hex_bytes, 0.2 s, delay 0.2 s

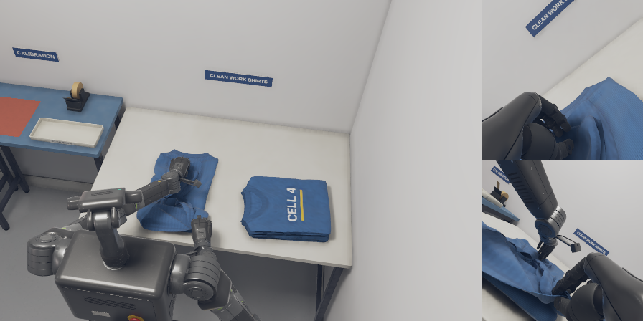R -115 1585 1015, -8 76 64, -10 -65 76, 0, tips 13 40 123, 23 53 126, 4 56 128, -13 47 122, -28 49 109. L -181 1621 1323, 6 90 42, -13 43 -90, 11, tips 15 -35 124, 21 -60 125, 4 -61 125, -13 -61 121, -28 -63 110. Base. Camera 2444, 3 76 65, 100 -4 0

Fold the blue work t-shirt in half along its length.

7F081883680F803803FFF80080080080080080080080080080080080080080080080A7D784F7F0800800CC57FF80D8058008008008008008008008008008008008009717FF800
